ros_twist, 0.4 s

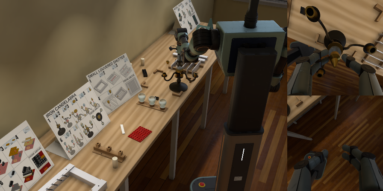R 464 -217 279, 35 2 -94, 32 -94 10, 35, tips 0 -26 146, 12 26 147, -12 25 146. L 635 247 209, 0 -1 -100, 99 -16 0, 32, tips 0 25 146, 12 -24 147, -12 -24 147. Base. Camera -1676 670 1424, 84 -6 -54, -7 -100 0

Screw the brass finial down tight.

right_twist: {linear: {x: 0.000, y: 0.000, z: 0.000}, angular: {x: 0.00, y: 0.00, z: 0.00}}
right_gripper: {position: 0.035}
right_thumb: {thumb_x: 0.000, thumb_y: 0.000, thumb_z: 0.000}
right_index: {index_x: 0.000, index_y: 0.000, index_z: 0.000}
right_middle: {middle_x: 0.000, middle_y: 0.000, middle_z: 0.000}
left_twist: {linear: {x: 0.000, y: 0.000, z: 0.000}, angular: {x: 0.00, y: 0.00, z: 0.00}}
left_gripper: {position: 0.006}
left_thumb: {thumb_x: 0.000, thumb_y: -0.016, thumb_z: 0.000}
left_index: {index_x: 0.000, index_y: 0.016, index_z: 0.000}
left_middle: {middle_x: 0.000, middle_y: 0.018, middle_z: 0.000}
cmd_vel: {linear: {x: 0.000, y: 0.000}, angular: {z: 0.000}}
